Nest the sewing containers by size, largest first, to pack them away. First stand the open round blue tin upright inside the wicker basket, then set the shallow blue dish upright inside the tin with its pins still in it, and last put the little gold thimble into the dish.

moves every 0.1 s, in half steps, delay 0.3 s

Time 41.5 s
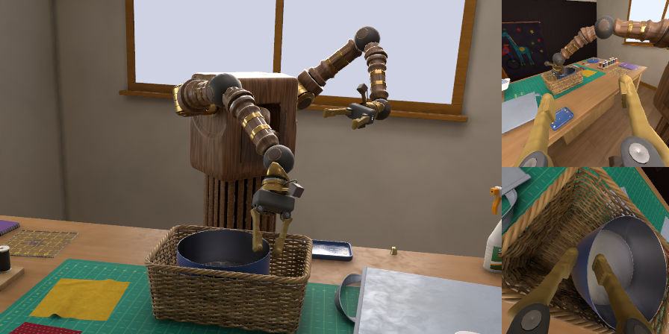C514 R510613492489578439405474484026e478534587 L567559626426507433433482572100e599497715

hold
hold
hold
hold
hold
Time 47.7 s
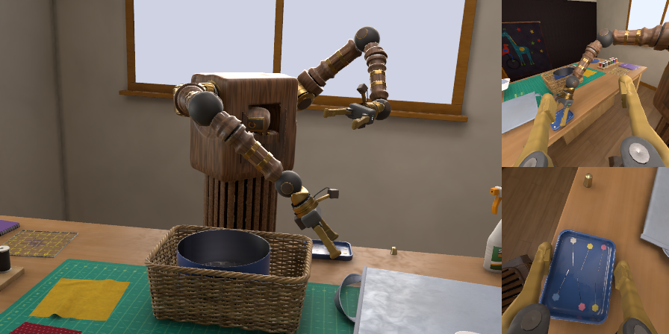C514 R560638560562578494490501401100e466546581 L567559626426507433433482572100e599497716

R499496510498498500490
R499496510498498500485
hold
hold
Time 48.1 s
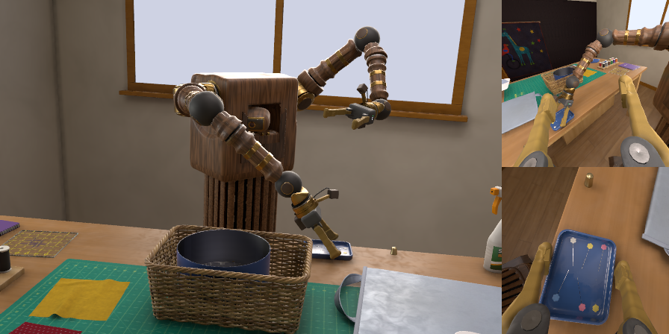C514 R560638560562578494490501401100e466546581 L567559626426507433433482572100e599497716

R497492508
R497476508500502500500
R492454503498506500500
R482432490498514500500
R468418476498524500500e505438509
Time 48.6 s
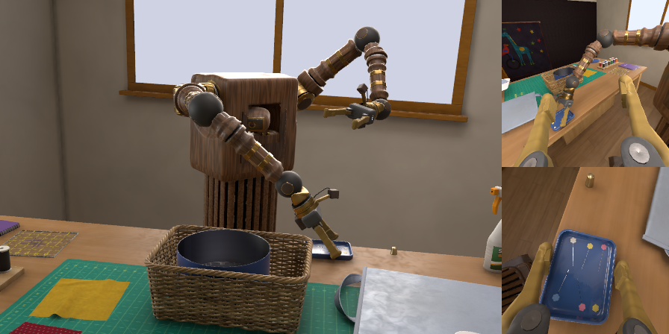C514 R560638560562578495490501400099e466547581 L567559626426507433433482572100e599497716

R458416464500534500500
R451416456500542500500
R447418451498544502500
R444418447498546502500
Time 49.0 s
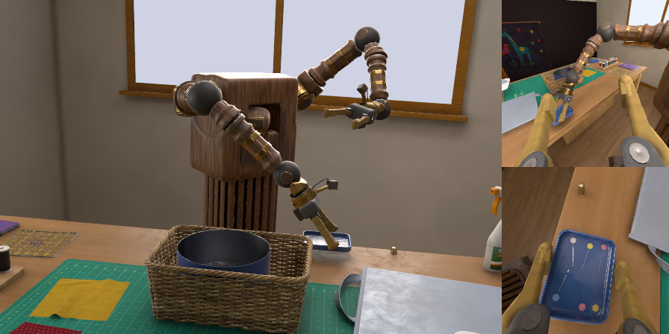C514 R557628556561578489481501402099e465532583 L567559626426507433433482572100e599497716

R439420444498546502500
R437426440498546500500
R430434433498546500500
R423444424500546500500
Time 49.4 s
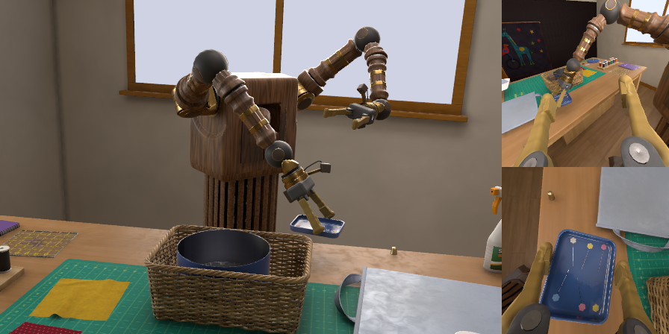C514 R548614546556578474457501410099e469513592 L567559626426507433433482572100e599497715

R415458415500544502500
R408472410500540502500
R406484406498536500500
R406494406498534500500
